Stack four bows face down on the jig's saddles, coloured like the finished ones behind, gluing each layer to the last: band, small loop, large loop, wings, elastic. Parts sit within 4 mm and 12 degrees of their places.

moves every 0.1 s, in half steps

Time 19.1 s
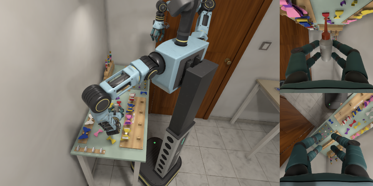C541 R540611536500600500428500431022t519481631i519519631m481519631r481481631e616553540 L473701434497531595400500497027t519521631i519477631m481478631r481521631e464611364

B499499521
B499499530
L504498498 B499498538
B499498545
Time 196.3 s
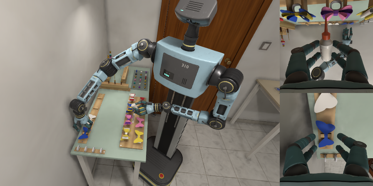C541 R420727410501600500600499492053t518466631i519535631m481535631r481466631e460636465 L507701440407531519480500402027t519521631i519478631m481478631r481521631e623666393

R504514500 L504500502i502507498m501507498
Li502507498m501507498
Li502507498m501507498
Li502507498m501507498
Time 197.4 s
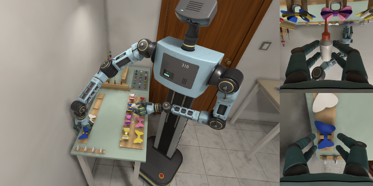C541 R420729410500600500600500492053t518466631i519535631m481535631r481466631e460637464 L507701440407531519480500402027t519521631i519478631m481478631r481521631e623666392

Li502507498m501507498
Li502507498m501507498
R502498500 Li502507498m501507498
R504508498 Li502507498m501507498
R506520497 Li502507498m501507498
R506532497 Li502507498m501507498
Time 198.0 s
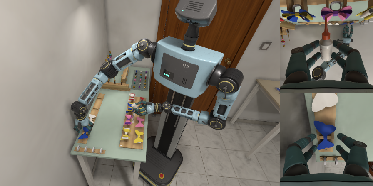C541 R420731410500600500600500492053t518466631i519535631m481535631r481466631e461638463 L507701440407531519480500402027t519521631i519477631m481478631r481521631e623666392

R504538498 Li502507498m501507498
R504536500 Li502507498m501507498
R502530500 Li502507498m501507498
R504518500 Li502507498m501507498
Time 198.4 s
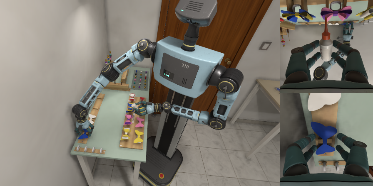C541 R420737410500600500600500492053t518466631i519535631m481535631r481466631e463640459 L507701440407531519480500402027t519521631i519477631m481478631r481521631e623666392

R502508500 Li502507498m501507498
Li502507498m501507498
Li502507498m501507498
Li502507498m501507498
Li502507498m501507498
Rt501505500i500495500m500495500r500505500 Li502507498m501507498
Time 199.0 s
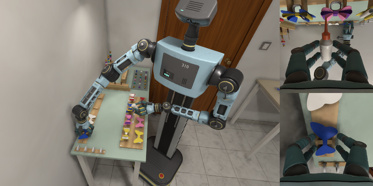C541 R420737409500600500600500492053t518466631i519535631m481535631r481466631e463641457 L507701440407531519480500402027t519521631i519477631m481478631r481521631e623666392

Li502507498m501507498
Rt500505500i500495500m500495500r500505500 Li502507498m501507498
Rt500505500i500494500m500495500r500505500 Li502507498m501507498
Rt500505500i500494500m500495500r500505500 Li502507498m501507498
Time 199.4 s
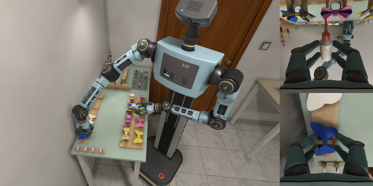C541 R420737409500600500600500492041t519472631i519529632m481530631r481471631e463641457 L507701440407531519480500402027t519521631i519477631m481478631r481521631e623666392

Rt500501500i500498499m500498499r500502499 Li502507498m501507498
Rt500501500i500496499m500496499r500504499 Li502507498m501507498
Li502507498m501507498
R504492502 Li502507498m501507498
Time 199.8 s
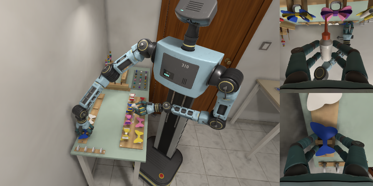C541 R420737409500600500600500492041t519472631i519529631m481529631r481471631e463641457 L507701440407531519480500402027t519521631i519477631m481478631r481521631e623666392

R504476502i500497499 Li502507498m501507498
R508458501 Li502507498m501507498
R519438504 Li502507498m501507498
R535422508 Li502507498m501507498
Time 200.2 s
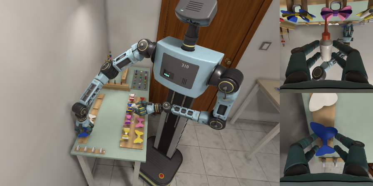C541 R422731410500600500600500492041t519472631i519528631m481529631r481471631e461639463 L507701440407531519480500402027t519521631i519477631m481478631r481521631e623666392

R556408512 Li502507498m501507498
R564406515 Li502507498m501507498
R560420513 Li502507498m501507498
R546444511 Li502507498m501507498
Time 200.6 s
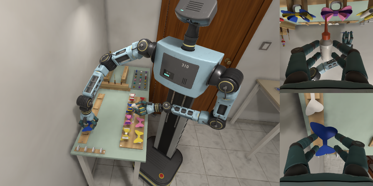C541 R430718412499600500600501492041t519472631i519528631m481529631r481471631e458632476 L507701440407531519480500402027t519521631i519477631m481478631r481521631e623666392

R527470505 Li502507498m501507498
Li502507498m501507498
Li502507498m501507498
Li502507498m501507498
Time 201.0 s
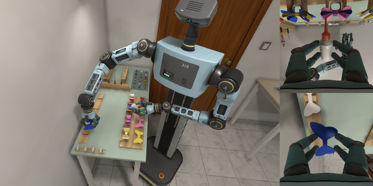C541 R433714412500600500600500492041t519472631i519528631m481529631r481471631e457630478 L507701440407531519480500402027t519521631i519477631m481478631r481521631e623666392

Li502507498m501507498
Li502507498m501507498
Li502507498m501507498 B500500493
Li502507498m501507498 B500500479
Li502507498m501507498 B500500463
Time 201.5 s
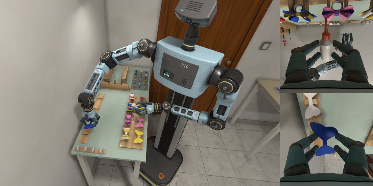C541 R432714414500600500600500491041t519472631i519528631m481529631r481471631e458630481 L508701441407531520479500402027t519521631i519478631m481478631r481521631e622666391

R502498502 Li502507498m501507498 B500500449
Li502507498m501507498 B500500438
Li502507498m501507498 B499499431
Li502507498m501507498 B499499429
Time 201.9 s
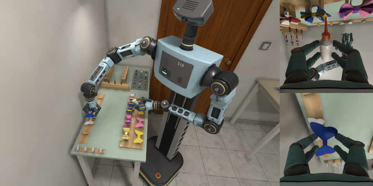C541 R429714441500600500596500473041t519472631i519528631m481529631r481471631e467630501 L508701453412531537461500408027t519521631i519477631m481478631r481521631e613666384

Li502507498m501507498 B500500431
Li502507498m501507498 B500500436
Li502507498m501507498 B500500445
Li502507498m501507498 B499500457
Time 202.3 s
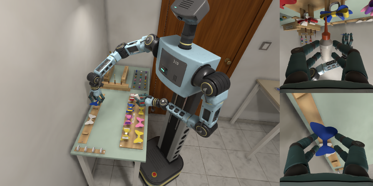C541 R432714469500600500589500455041t519472631i519528631m481529631r481471631e480630520 L512701466421531553444500417027t519521631i519477631m481478631r481521631e601666378

Li502507498m501507498 B500500472
Li502507498m501507498
Li502507498m501507498
Li502507498m501507498
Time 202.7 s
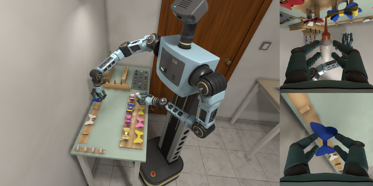C541 R433714476500600500587500451041t519472631i519528631m481529631r481471631e484630525 L513701469424531557440500420027t519521631i519477631m481478631r481521631e597666377

Li502507498m501507498
Li502507498m501507498
Li502507498m501507498
Li502507498m501507498
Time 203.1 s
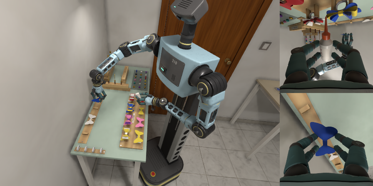C541 R433714476500600500587500451041t519472631i519528631m481529631r481471631e484630525 L513701469424531557440500420027t519521631i519477631m481478631r481521631e598666377

Li502507498m501507498
Li502507498m501507498
Li502507498m501507498
Li502507498m501507498
Li502507498m501507498
Li502507498m501507498
L502502500i502507498m501507498
L502518500i502507498m501507498
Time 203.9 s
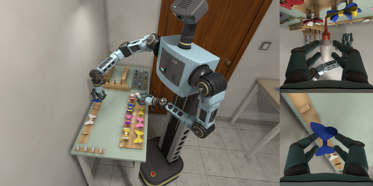C541 R433714476500600500587500451041t519472631i519528631m481529631r481471631e484630525 L513701469424531557440500420027t519521631i519477631m481478631r481521631e598666377

L500538500i502507498m501507498
L502558502i502507498m501507498
L502568502i502507498m501507498
L504562502i502507498m501507498
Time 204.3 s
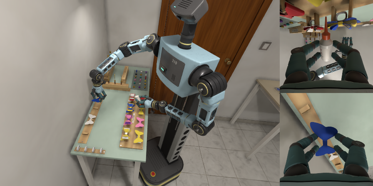C541 R433714476500600500587500451041t519472631i519528631m481529631r481471631e484630525 L512710469423531556441500420027t519521631i519477631m481478631r481521631e599666381

L504548500i502507498m501507498
L502528498i502507498m501507498
L502514498i502507498m501507498
Li502507498m501507498
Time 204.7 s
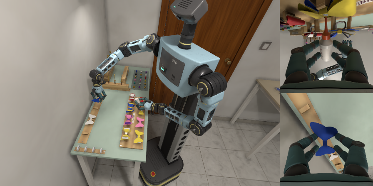C541 R433714475500600500587500451041t519472631i519528631m481529631r481471631e484630525 L512715469424531557440500420027t519521631i519477631m481478631r481521631e595667381

Li502507498m501507498
Li502507498m501507498
Li502507498m501507498
R512498497500498500500 L504490500i502507498m501507498
R530498495500496500500 L504472498i502507498m501507498
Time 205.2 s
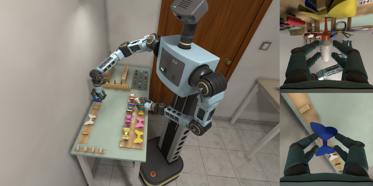C541 R433714475500600500587500451041t519472631i519528631m481529631r481471631e484630525 L512715469424531557440500420027t519521631i519477631m481478631r481521631e595667381

R560498493500492500500 L505456477500498500500i502507498m501507498
R595498489500488500500 L507450441500492500500i502507498m501507498
R625498486500484500500 L511456402500488502500i502507498m501507498
R647498479500482500500 L513468368502484502500i502507498m501507498
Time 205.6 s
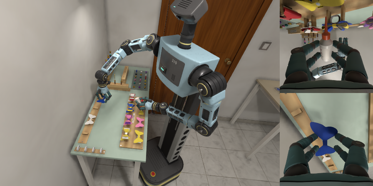C541 R446714474500600500590500456041t519472631i519528631m481529631r481471631e487628530 L513709462422532554443500418027t519521631i519477631m481478631r481521631e604665378

R659498478500480498500 L515478349502482502500i502507498m501507498
R663498478500480498500 L514484339500480502500i502507498m501507498
R665500479500480498500 L512486344500480502500i502507498m501507498
R665498479500478498500 L511488352500480502500i502507498m501507498
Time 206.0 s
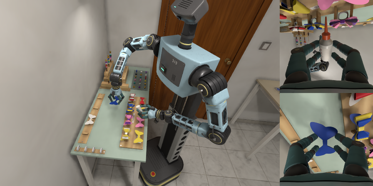C541 R471714471500600501594501466041t519472631i519528631m481529631r481471631e491625536 L515706437417531546451500413027t519521631i519477631m481478631r481521631e612659363

R665498479500478498500 L510488372500484502500i502507498m501507498
R665498479500478498500 L509490400500488502500i502507498m501507498
R663500480500480498500 L505494435500492502500i502507498m501507498
R663502480500480498500 L502496466i502507498m501507498
